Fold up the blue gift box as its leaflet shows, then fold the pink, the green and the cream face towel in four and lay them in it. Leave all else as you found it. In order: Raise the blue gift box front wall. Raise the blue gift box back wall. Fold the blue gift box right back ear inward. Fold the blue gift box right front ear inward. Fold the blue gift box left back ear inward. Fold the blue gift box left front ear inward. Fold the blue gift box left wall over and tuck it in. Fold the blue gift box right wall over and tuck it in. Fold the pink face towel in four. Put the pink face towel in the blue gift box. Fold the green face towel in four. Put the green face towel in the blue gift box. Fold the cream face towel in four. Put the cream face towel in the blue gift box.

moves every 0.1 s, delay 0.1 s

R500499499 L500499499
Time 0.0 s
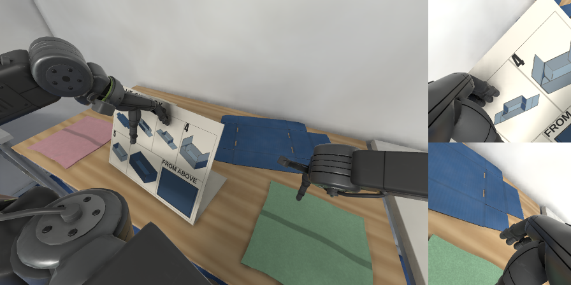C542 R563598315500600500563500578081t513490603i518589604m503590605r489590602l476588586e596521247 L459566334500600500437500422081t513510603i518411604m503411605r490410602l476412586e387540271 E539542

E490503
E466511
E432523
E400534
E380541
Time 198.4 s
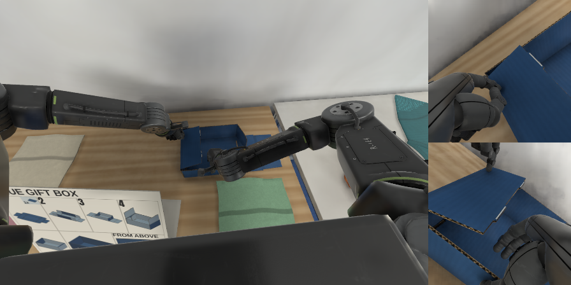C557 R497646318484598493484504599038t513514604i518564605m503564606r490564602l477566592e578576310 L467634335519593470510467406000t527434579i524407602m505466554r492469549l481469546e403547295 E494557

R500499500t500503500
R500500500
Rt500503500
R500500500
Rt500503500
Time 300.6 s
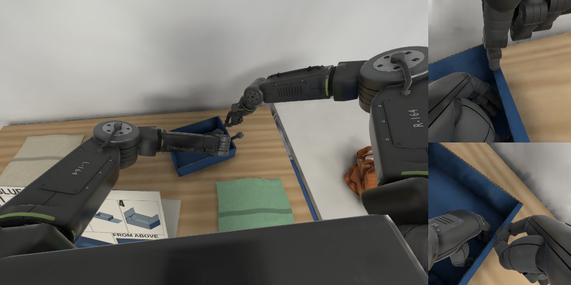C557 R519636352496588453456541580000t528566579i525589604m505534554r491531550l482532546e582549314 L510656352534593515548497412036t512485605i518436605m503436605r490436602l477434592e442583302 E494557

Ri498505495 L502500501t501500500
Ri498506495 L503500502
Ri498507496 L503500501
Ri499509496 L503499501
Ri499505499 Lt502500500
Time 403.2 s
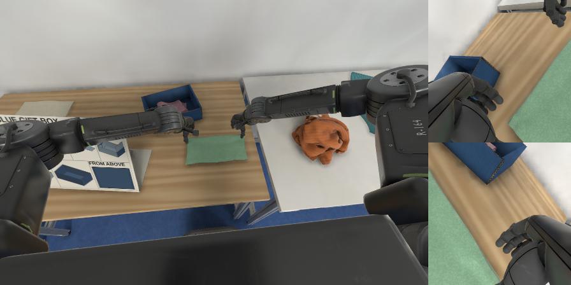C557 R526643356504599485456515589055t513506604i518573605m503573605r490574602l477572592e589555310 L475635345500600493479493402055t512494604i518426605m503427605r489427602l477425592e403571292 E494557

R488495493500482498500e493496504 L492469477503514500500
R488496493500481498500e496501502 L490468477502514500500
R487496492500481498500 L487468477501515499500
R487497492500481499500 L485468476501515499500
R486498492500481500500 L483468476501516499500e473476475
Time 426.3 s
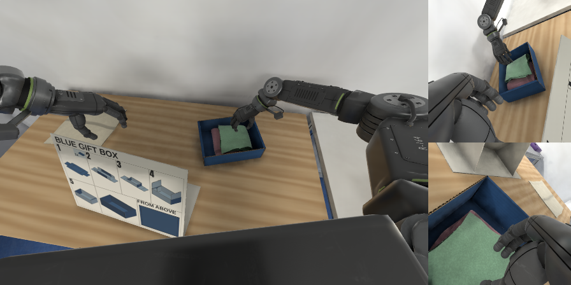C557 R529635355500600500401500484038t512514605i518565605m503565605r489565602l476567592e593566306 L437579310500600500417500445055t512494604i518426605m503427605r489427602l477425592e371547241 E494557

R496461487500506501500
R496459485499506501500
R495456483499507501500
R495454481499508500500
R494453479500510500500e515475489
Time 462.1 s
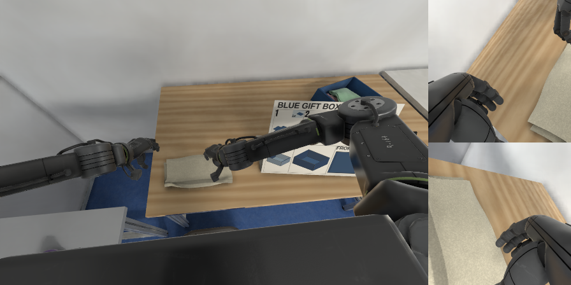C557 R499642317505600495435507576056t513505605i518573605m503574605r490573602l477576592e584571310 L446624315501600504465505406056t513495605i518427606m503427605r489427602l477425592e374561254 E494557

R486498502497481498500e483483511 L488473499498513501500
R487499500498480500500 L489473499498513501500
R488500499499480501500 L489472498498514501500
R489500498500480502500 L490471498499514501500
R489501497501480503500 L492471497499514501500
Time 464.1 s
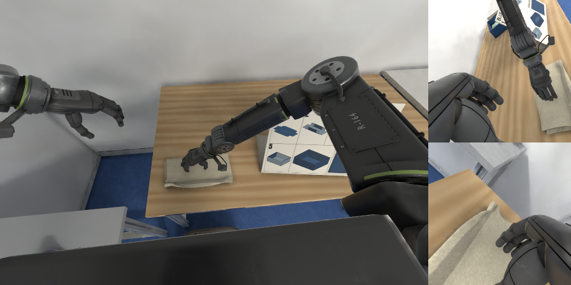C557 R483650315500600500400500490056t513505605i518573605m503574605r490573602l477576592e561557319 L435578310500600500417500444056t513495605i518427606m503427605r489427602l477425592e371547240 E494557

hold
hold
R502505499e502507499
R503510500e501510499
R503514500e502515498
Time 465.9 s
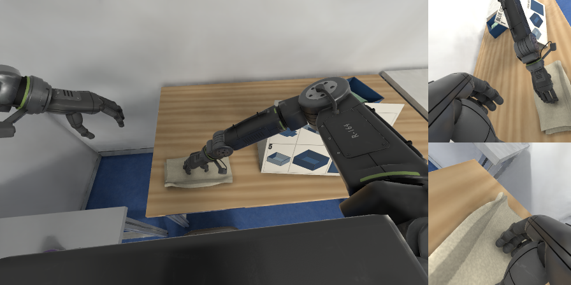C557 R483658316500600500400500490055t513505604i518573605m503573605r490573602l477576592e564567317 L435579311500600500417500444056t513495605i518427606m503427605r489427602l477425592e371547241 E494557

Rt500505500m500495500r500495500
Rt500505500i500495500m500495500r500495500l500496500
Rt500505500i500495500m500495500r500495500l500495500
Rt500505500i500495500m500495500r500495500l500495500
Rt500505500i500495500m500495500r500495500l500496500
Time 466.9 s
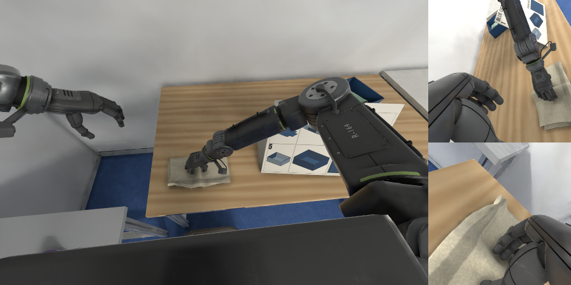C557 R483657316500600500400500490033t512514605i518560605m503560605r490559602l477560592e564567317 L435579311500600500417500444056t513495605i518427606m503427605r489427602l477425592e371547241 E494557

Rt500505500i500495500m500495500r500495500l500495500
Rt500506500i500495500m500495500r500495500l500495500
Rt500506500i500495500m500495500r500495500l500495500
Rt500506500i500495500m500495500r500495500l500495500
Rt500507500i500494500m500495500r500495500l500495500
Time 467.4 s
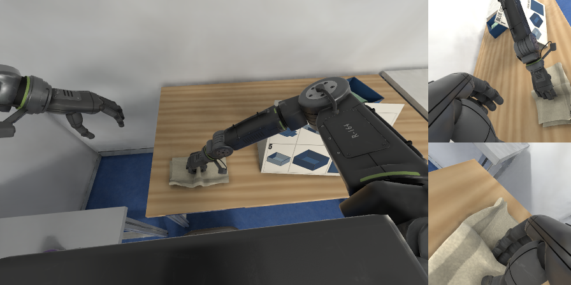C557 R483657316500600500400500490021t512520605i518554605m503553605r490551602l477553592e564567317 L435579311500600500417500444056t513495605i518427606m503427605r489427602l477425592e371547241 E494557

Rt501507500i500494500m500495500r500495500l500495500
Rt501508500i500493500m500495500r500495500l500495500
Rt501509499i500492499m500495500r500495500l500495500
Rt500504499i500491499m500494500r500495500l500495500
Ri500491498m500493499r500494500l500495500
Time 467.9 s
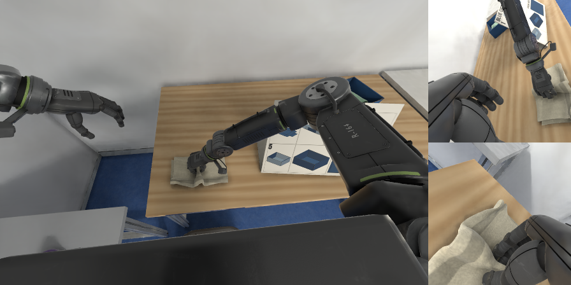C557 R483657316500600500400500490012t512523606i518548607m503548606r490544603l477545592e564567317 L435579311500600500417500444056t513495605i518427606m503427605r489427602l477425592e371547241 E494557

Ri499497499m500493499
Rm500493499
Rt501512497i499495498m500497498r500498499 L502499499
Rt502518496i500493498m501496498
Rt502521495i500493497m501496497
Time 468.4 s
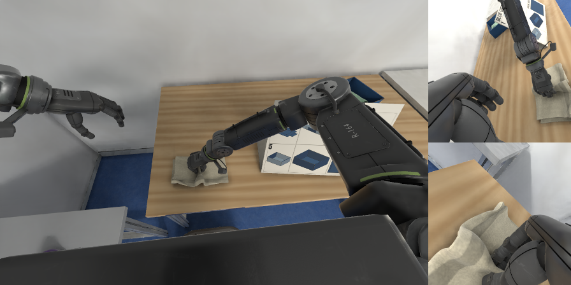C557 R483657316500600500400500490009t512521606i517542605m503542607r490539603l476540592e564567318 L435579311500600500417500444056t513495605i518427606m503427605r489427602l477425592e371547241 E494557

Rt502520495
hold
hold
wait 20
R501499498
R501496498e504503499
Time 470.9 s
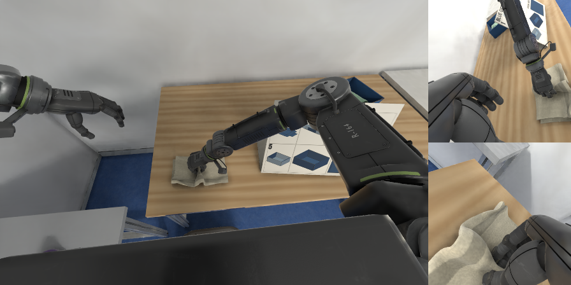C557 R483657316500600500400500490008t512523606i519544606m503544606r489539603l476540592e564567317 L435579311500600500417500444056t513495605i518427606m503427605r489427602l477425592e371547241 E494557

R501493498e508503498
R501489498e509502498
R501485499
R501482499
R501480499
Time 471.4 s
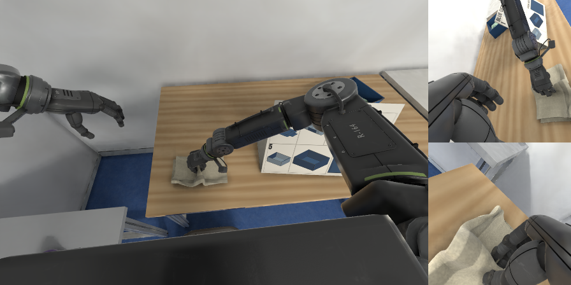C557 R483653316500600500400500490008t512523606i519544606m503544606r489539603l476540592e566567317 L435579311500600500417500444056t513495605i518427606m503427605r489427602l477425592e371547241 E494557

R501478499
R501476498
R502475498
R502473498
R502471498
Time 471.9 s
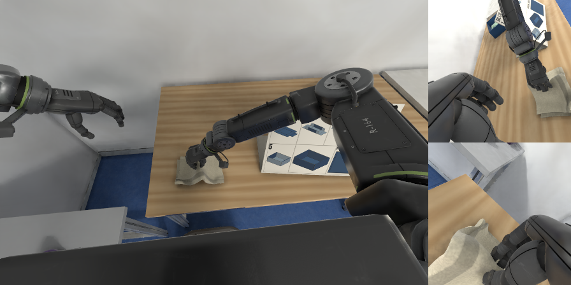C557 R484644316500600500400500490008t512523606i519544606m503544606r489539603l476540592e569561317 L435579311500600500417500444056t513495605i518427606m503427605r489427602l477425592e371547241 E494557

R503470497
R505469497e507477500
R506468496 Le500500501
R508468496
R509467496
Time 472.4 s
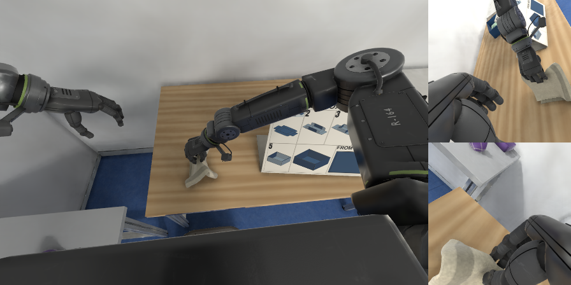C557 R485630315500600500400500490008t512523606i519544606m503544606r489539603l476540592e573552317 L435578311500600500417500444056t513495605i518427606m503427605r489427602l477425592e371547241 E494557

R511468495
R513467495
R514468494
R516468494
R518470493
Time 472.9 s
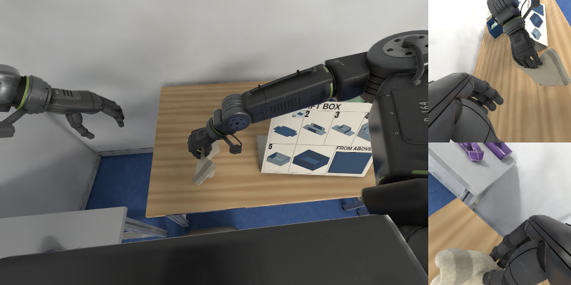C557 R490617313500600500400500490008t512523606i519544606m503544606r489539603l476540592e580543314 L435579311500600500417500445056t513495605i518427606m503427605r489427602l477425592e371547241 E494557

R520471493
R521473493
R522474493
R523475493
R523476493e525489482
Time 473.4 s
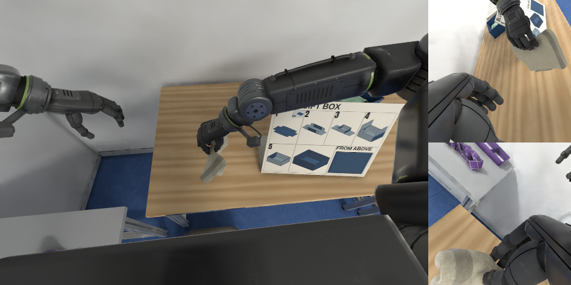C557 R498605311500600500400500490008t512523606i519544606m503544606r489539603l476540592e590538309 L435579311500600500417500444056t513495605i518427606m503427605r489427602l477425592e371547241 E494557

R523477493
R523479493
R522480494
R522482494
R521484495
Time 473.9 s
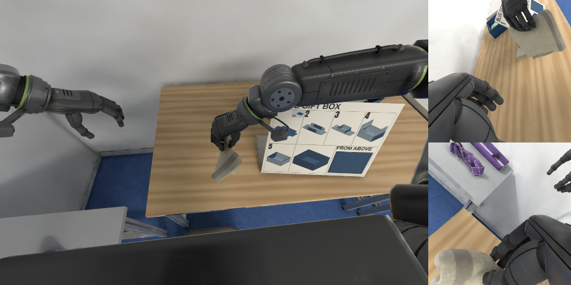C557 R508595308499600500400499490008t512523606i519544606m503544606r489539603l476540592e601534300 L435578311500600500417500444056t513495605i518427606m503427605r489427602l477425592e371547241 E494557

R520485494
R519486495
R518487495
R516489495
R514491495
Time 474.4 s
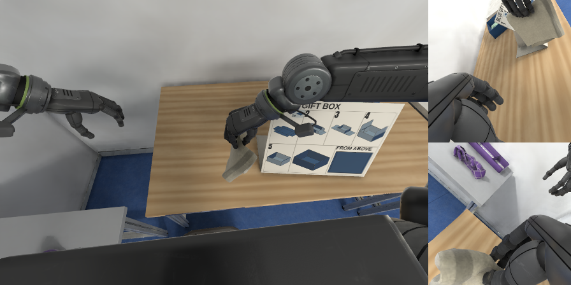C557 R516589307499600500400499490008t512523606i519544606m503544606r489539603l476540592e609535292 L435578311500600500417500444056t513495605i518427606m503427605r489427602l477425592e371547241 E494557

R513492496
R511493497
R509495497
R505497498
hold
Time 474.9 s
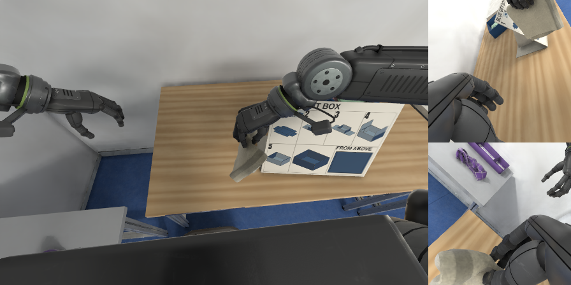C557 R520586306500600500400500490008t512523606i519544606m503544606r489539603l476540592e613536287 L435578311500600500417500444056t513495605i518427606m503427605r489427602l477425592e371547241 E494557

hold
hold
hold
hold
hold
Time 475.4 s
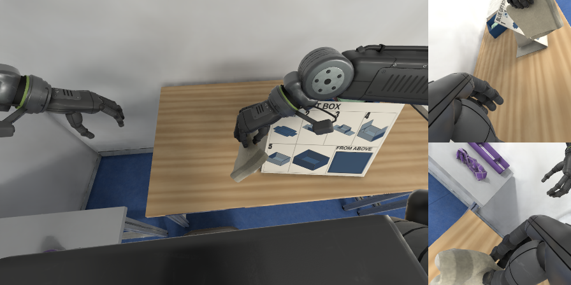C557 R521586305500600500400500490008t512523606i519544606m503544606r489539603l476540592e614536287 L435578311500600500417500444056t513495605i518427606m503427605r489427602l477425592e371547241 E494557

hold
hold
hold
hold
hold
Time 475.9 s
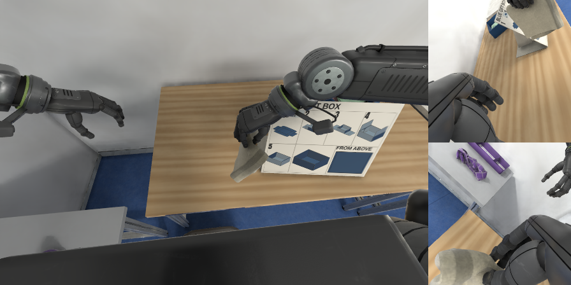C557 R521586305500600500400500490008t512523606i519544606m503544606r489539603l476540592e614536287 L435578311500600500417500444056t513495605i518427606m503427605r489427602l477425592e371547241 E494557

hold
hold
hold
hold
B500497500
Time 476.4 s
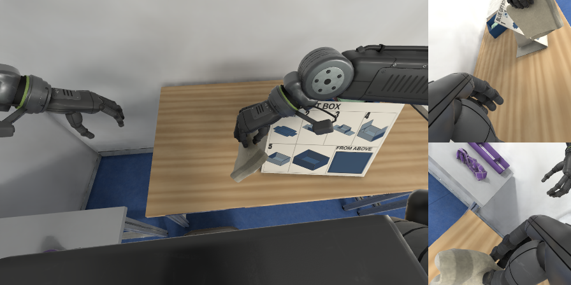C557 R521586305500600500400500490008t512523606i519544606m503544606r489539603l476540592e614536287 L435578311500600500417500444056t513495605i518427606m503427605r489427602l477425592e371547241 E494557

B499491500
B498484500
B497477501
B496470501
B495463501
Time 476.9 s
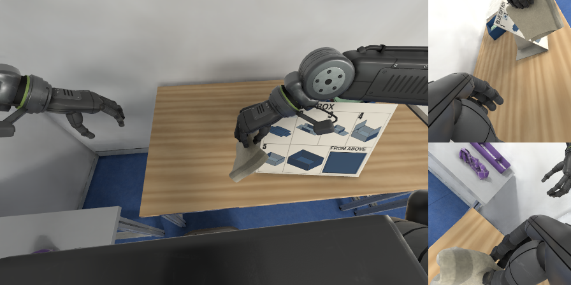C557 R521586305500600500400500490008t512523606i519543606m503544606r489539603l476540592e613536286 L435579311500600500417500444056t513495605i518427606m503427605r489427602l477425592e370547241 E494557

B495457501
B494452501
B494447501
B493442501
B492438501
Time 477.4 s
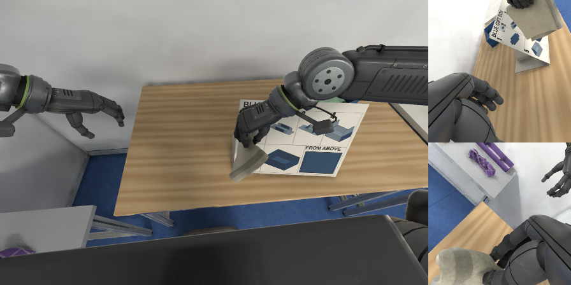C557 R521586305500600500400500490008t512523606i519543606m503544606r489539603l476540592e611536287 L435579311500600500417500445056t513495605i518427606m503427605r489427602l477425592e368547241 E494557

B492434501
B492431501
B491430501
B491429502
B491427502
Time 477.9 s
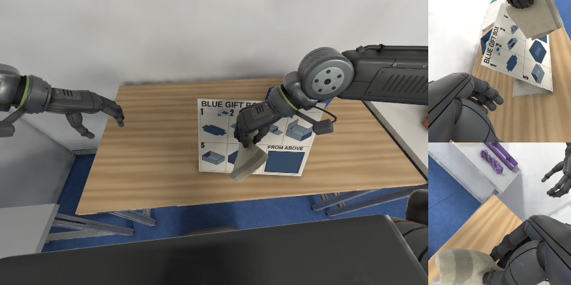C557 R521586305500600500400500490008t512523606i519543606m503544606r489539603l476540592e610536287 L435578311500600500417500445056t513495605i518427606m503427605r489427602l477425592e367547241 E494557

B491427501
B491428501
B492430501
B492432502
B492434502
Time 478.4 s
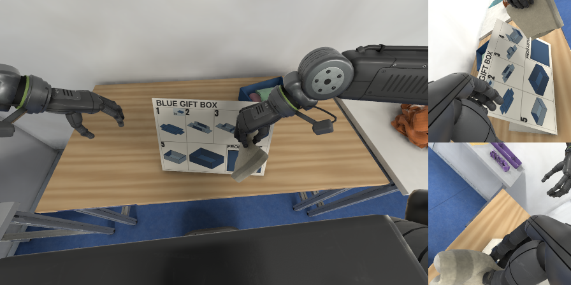C557 R521586306500600500400500490008t512523606i519543606m503544606r489539603l476540592e610536287 L435578311500600500417500444056t513495605i518427606m503427605r489427602l477425592e367547241 E494557

B492438501
B493442501
B494447501
B494452501
B495458501
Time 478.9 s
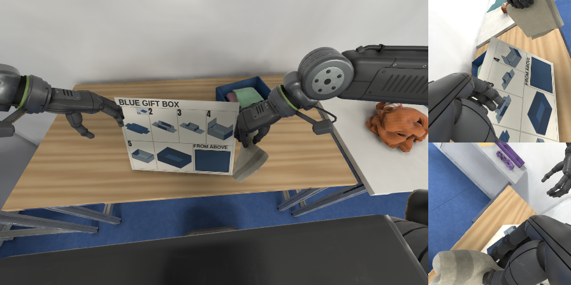C557 R520586306500600500400499490008t512523606i519544606m503544606r489539603l476540592e610536287 L435578311500600500417500444056t513495605i518427606m503427605r489427602l477425592e367547241 E494557

B496464501
B496470500
B497477500
B498484500
B499491501
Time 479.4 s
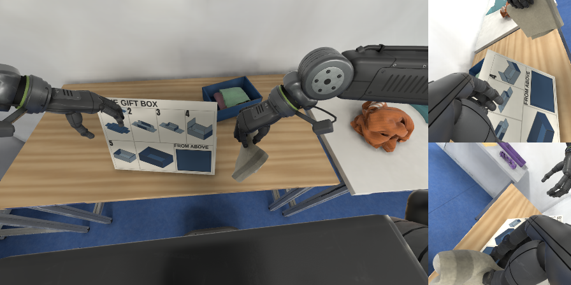C557 R520586306499600500400499490008t512523606i519544606m503544606r489539603l476540592e612536287 L435578311500600500417500444056t513495605i518427606m503427605r489427602l477425592e369547241 E494557

B501495501
B508494505
B517487510
B527480516
B536473521
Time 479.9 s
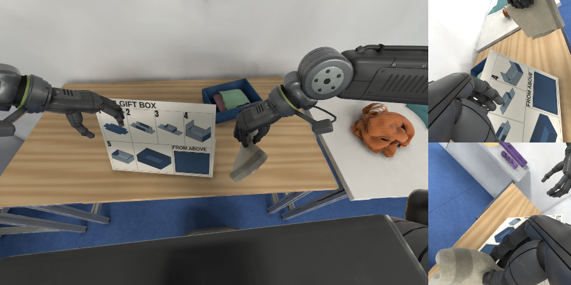C557 R521586306500600500400500490008t512523606i519544606m503544606r489539603l476540592e615536289 L435578311501600500417501444056t513495605i518427606m503427605r489427602l477425592e372547243 E494557

B544468526
B549464529
B552461531
B553460531
B552461531
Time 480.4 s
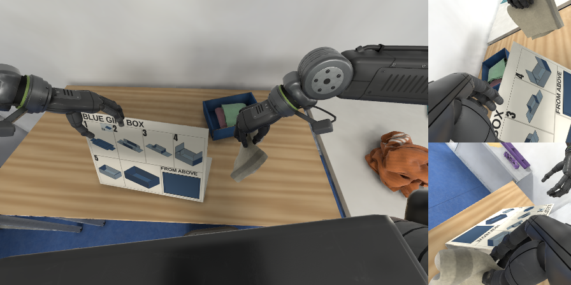C557 R521586306500600500400500490008t513524606i519544606m503544606r489539603l476540592e612536283 L435579311500600500417500444056t513495605i518427606m503427605r489427602l477425592e369547240 E494557

B549464529
B545467527
B538472523
B530477518
B521484512
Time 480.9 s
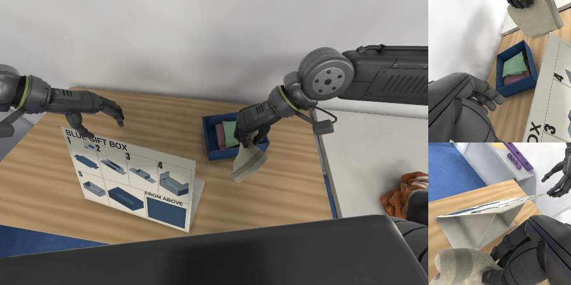C558 R521586305500600500400499490008t513524606i519544606m503544606r489539603l476540592e612536283 L435578310500600500417500444056t513495605i518427606m503427605r489427602l477425592e369547239 E494557

L498499496501500500500 B511492506
hold
hold
hold
hold
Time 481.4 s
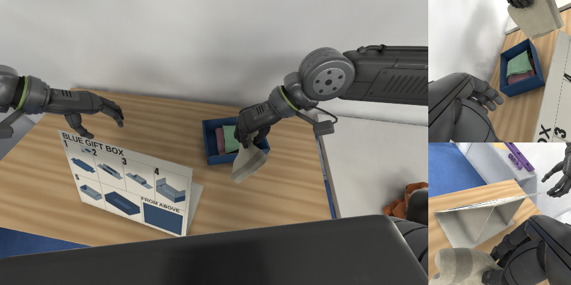C557 R521586305500600500400500490008t514524606i519544606m503544606r489539603l476540592e614536287 L435578310500600501417500444056t513495605i518427606m503427605r489427602l477425592e371547241 E494557

hold
hold
hold
hold
hold
